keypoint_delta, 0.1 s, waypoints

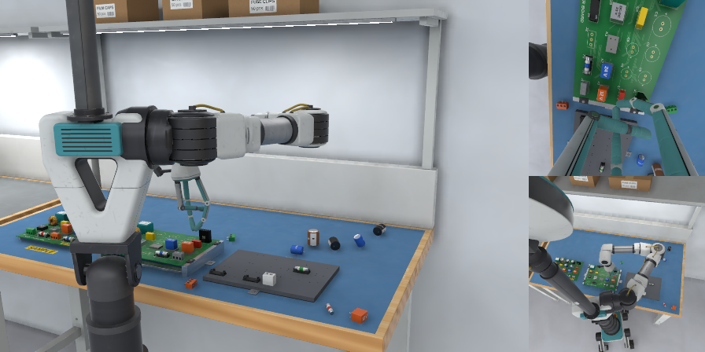R -211 503 1400, 9 99 -4, 68 -4 74, 31, tips 0 53 154, 5 2 199, -7 2 198. Base. Camera 599, -1 25 97, 100 2 0

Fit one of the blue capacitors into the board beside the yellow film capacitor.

R505501502506500502502500494t500500500i500501501m501500502 B500500500
